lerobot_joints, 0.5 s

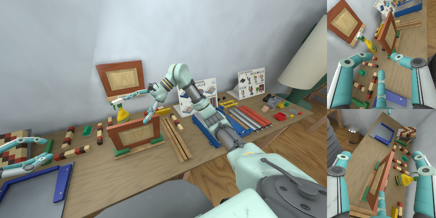R joints 59 28 -28 97 135 -117 97, 510 -74 375, -3 78 -63, 100 1 -3, 142, tips 0 -82 147, 71 41 147, -71 41 147. L joints 26 92 -33 123 -58 34 -149, 436 291 351, 51 -72 -47, -82 -57 -1, 49, tips 0 33 147, 28 -16 147, -28 -17 147. Torso joints 506. Base. Head -21 40. Camera 104 -29 710, 71 -27 -64, -36 -93 0
{"right_j1.pos": 58.7, "right_j2.pos": 27.9, "right_j3.pos": -27.5, "right_j4.pos": 97.3, "right_j5.pos": 135.3, "right_j6.pos": -116.9, "right_j7.pos": 97.2, "right_grip.pos": 100, "right_thumb_x.pos": 0.0, "right_thumb_y.pos": -81.9, "right_thumb_z.pos": 146.6, "right_index_x.pos": 71.0, "right_index_y.pos": 41.3, "right_index_z.pos": 146.6, "right_middle_x.pos": -70.8, "right_middle_y.pos": 41.1, "right_middle_z.pos": 146.6, "left_j1.pos": 25.9, "left_j2.pos": 92.4, "left_j3.pos": -33.3, "left_j4.pos": 123.5, "left_j5.pos": -58.0, "left_j6.pos": 34.2, "left_j7.pos": -149.3, "left_grip.pos": 35, "left_thumb_x.pos": 0.0, "left_thumb_y.pos": 33.1, "left_thumb_z.pos": 146.8, "left_index_x.pos": 27.8, "left_index_y.pos": -16.2, "left_index_z.pos": 146.6, "left_middle_x.pos": -28.4, "left_middle_y.pos": -16.7, "left_middle_z.pos": 146.7, "t1.pos": 505.7, "forward.pos": 0.0, "left.pos": 0.0, "turn_left.pos": 0.0, "pan.pos": -20.9, "tilt.pos": 39.9}

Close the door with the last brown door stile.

{"right_j1.pos": 58.8, "right_j2.pos": 28.3, "right_j3.pos": -27.0, "right_j4.pos": 98.1, "right_j5.pos": 136.5, "right_j6.pos": -117.6, "right_j7.pos": 98.3, "right_grip.pos": 100, "right_thumb_x.pos": 0.0, "right_thumb_y.pos": -81.8, "right_thumb_z.pos": 146.9, "right_index_x.pos": 71.0, "right_index_y.pos": 41.2, "right_index_z.pos": 146.6, "right_middle_x.pos": -71.1, "right_middle_y.pos": 41.4, "right_middle_z.pos": 146.4, "left_j1.pos": 25.9, "left_j2.pos": 92.4, "left_j3.pos": -33.3, "left_j4.pos": 123.5, "left_j5.pos": -58.0, "left_j6.pos": 34.2, "left_j7.pos": -149.2, "left_grip.pos": 35, "left_thumb_x.pos": 0.0, "left_thumb_y.pos": 33.7, "left_thumb_z.pos": 146.6, "left_index_x.pos": 27.5, "left_index_y.pos": -15.8, "left_index_z.pos": 145.8, "left_middle_x.pos": -28.5, "left_middle_y.pos": -16.6, "left_middle_z.pos": 146.7, "t1.pos": 505.8, "forward.pos": 0.0, "left.pos": 0.2, "turn_left.pos": 0.0, "pan.pos": -20.9, "tilt.pos": 39.9}
